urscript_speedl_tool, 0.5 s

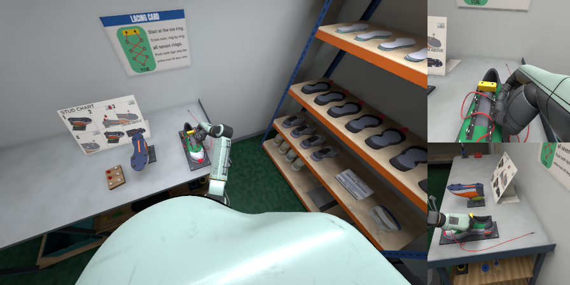R -107 716 562, -54 84 -5, -16 -5 99, 0, tips 22 47 128, 25 63 130, 8 52 87, -13 48 78. Base. Camera 822, 0 81 59, 100 0 0

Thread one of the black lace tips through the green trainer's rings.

speedl(in_tool([-0.001, 0.001, 0.001, 0.00, -0.01, -0.01]), a=5)
rq_move(255)
set_thumb([-0.003, -0.012, 0.007])
set_index([-0.003, 0.009, 0.005])
set_middle([0.000, 0.000, -0.013])
set_ring([0.000, 0.001, -0.010])
set_base([0.000, 0.000, 0.000])
